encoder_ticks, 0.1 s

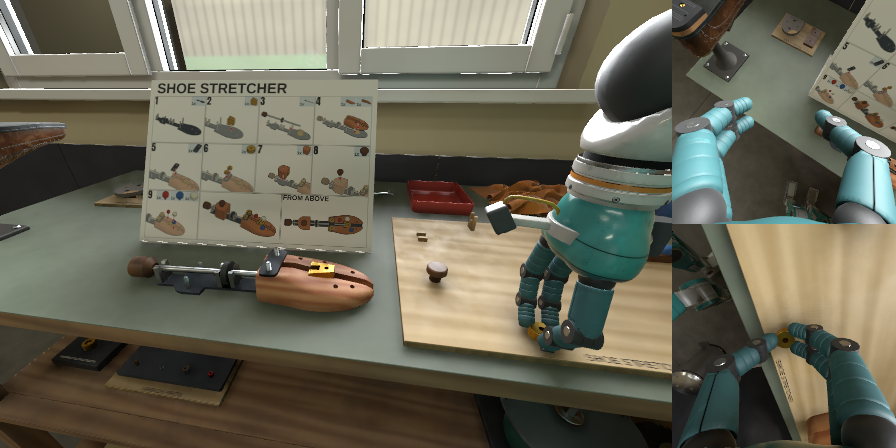R joints 80 77 -87 125 -103 68 -86, 363 -254 28, -1 0 -100, 90 -43 -1, 12, tips 0 -15 145, 12 13 147, -12 14 146. L joints 60 87 -31 126 -117 84 -21, 507 349 259, 60 16 -79, 26 -97 0, 69, tips 0 44 145, 12 -43 147, -12 -43 147. Torso joints 458. Base. Head -7 28. Camera 197 -11 252, 88 -11 -46, -12 -99 0
2963,2919,1059,3471,873,2818,1074,12,0,-15,145,12,13,147,-12,14,146,2731,3041,1698,3481,716,3008,1811,69,0,44,145,12,-43,147,-12,-43,147,458,0,0,2048,1969,2361

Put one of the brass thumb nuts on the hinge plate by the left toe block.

2970,2925,1064,3477,883,2824,1072,0,0,-8,143,12,6,145,-12,10,145,2730,3041,1698,3481,716,3008,1811,70,0,44,145,12,-43,147,-12,-43,147,458,0,0,2048,1970,2361
